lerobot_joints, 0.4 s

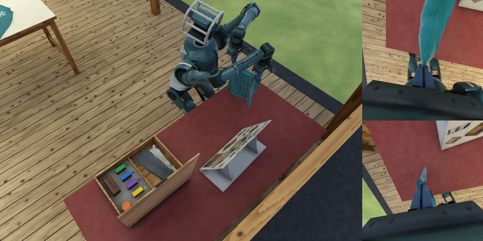R joints 126 19 -94 70 120 -108 -105, 470 -88 335, 0 1 -100, -35 -94 -1, 2. L joints 140 12 -90 96 -41 95 67, 280 -23 330, 0 1 -100, -33 -94 -1, 2. Torso joints 289. Base. Camera 663 -1248 1485, -31 47 -82, 86 51 -3
{"right_j1.pos": 125.7, "right_j2.pos": 18.8, "right_j3.pos": -93.6, "right_j4.pos": 69.9, "right_j5.pos": 120.1, "right_j6.pos": -108.2, "right_j7.pos": -104.7, "right_grip.pos": 2, "left_j1.pos": 139.7, "left_j2.pos": 11.6, "left_j3.pos": -89.6, "left_j4.pos": 95.8, "left_j5.pos": -40.5, "left_j6.pos": 95.2, "left_j7.pos": 67.3, "left_grip.pos": 2, "t1.pos": 288.8, "forward.pos": 0.0, "left.pos": 0.0, "turn_left.pos": 0.0}

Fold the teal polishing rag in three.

{"right_j1.pos": 125.7, "right_j2.pos": 19.0, "right_j3.pos": -93.6, "right_j4.pos": 70.0, "right_j5.pos": 120.1, "right_j6.pos": -108.2, "right_j7.pos": -104.8, "right_grip.pos": 0, "left_j1.pos": 139.7, "left_j2.pos": 11.4, "left_j3.pos": -89.6, "left_j4.pos": 95.7, "left_j5.pos": -40.5, "left_j6.pos": 95.2, "left_j7.pos": 67.4, "left_grip.pos": 0, "t1.pos": 288.8, "forward.pos": -3.6, "left.pos": -9.0, "turn_left.pos": 0.0}
